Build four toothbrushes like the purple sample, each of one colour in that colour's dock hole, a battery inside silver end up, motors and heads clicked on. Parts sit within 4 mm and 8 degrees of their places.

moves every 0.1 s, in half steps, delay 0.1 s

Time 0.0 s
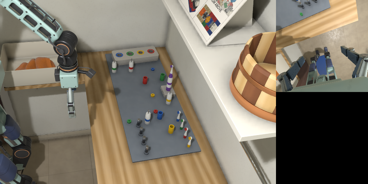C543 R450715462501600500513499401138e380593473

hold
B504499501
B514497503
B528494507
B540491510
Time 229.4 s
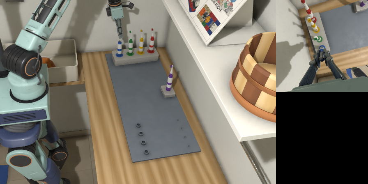C543 R492732613517598504522500403013e443627540

R498508501
R500502500
hold
hold
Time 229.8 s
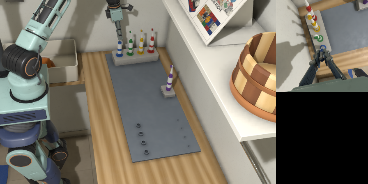C543 R491734614517598504522500403013e443627540

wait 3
R500500500500504500500
R500500500500510500500
R498498501500518500500
R498498501500524497500
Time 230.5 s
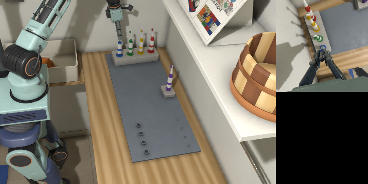C543 R491734614517598504517500401013e442628541

R500498500500526497500
R500498500500528497500
R502500499500528497500
R500500500500526497500
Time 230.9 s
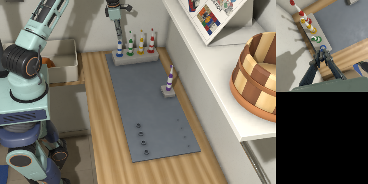C543 R491733614520598500497501400013e439629544

R499500498500520500500
R500500500500512500500
hold
R500500500500502500500
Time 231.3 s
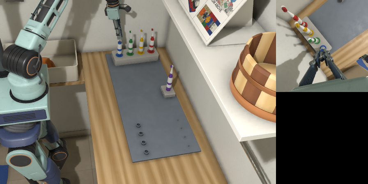C543 R491733614520598498484501401013e438630545

hold
hold
R500504500501502502500
R500506500502502503500
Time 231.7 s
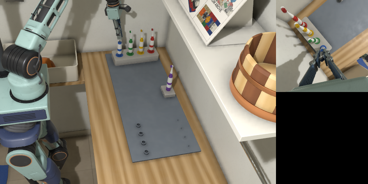C543 R491733614520598498483501401013e439630545

R500508500
R500508500
R500510500
R500510500
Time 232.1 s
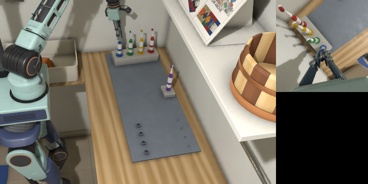C543 R491735614519598499483502402013e439631545

hold
R499504498500502500500
hold
hold
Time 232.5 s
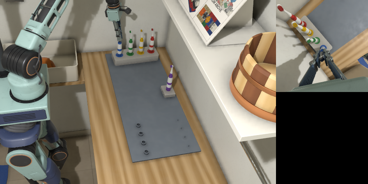C543 R491736614519598499482502402013e439631545

hold
R500508500
R500510500
R500512500
R499516498
R499518498500498503500
R499522498
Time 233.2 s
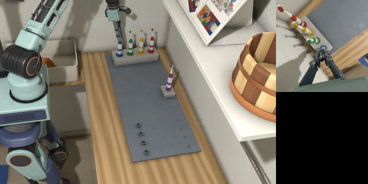C543 R491736614519598500482503402013e439631545

R499524498498500501500
R498528497
R498530497
R498534497
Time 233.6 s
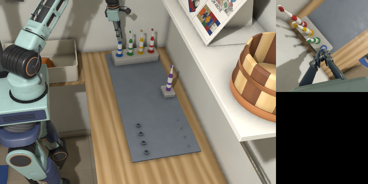C543 R491736614520598500482504402013e439631545

R498536497
R496540495
R496542495
R496546495
R496550495
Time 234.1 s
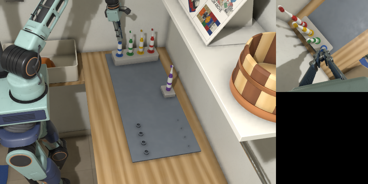C543 R491736614520598500482504402013e439631545

R496552495
R496556495495500506500
R504506505498500501500
hold
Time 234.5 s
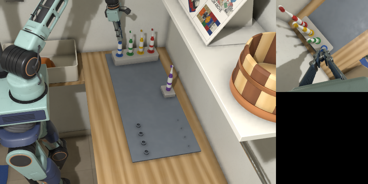C543 R491736614520598500482504402013e439631545

hold
hold
hold
hold
R500498500
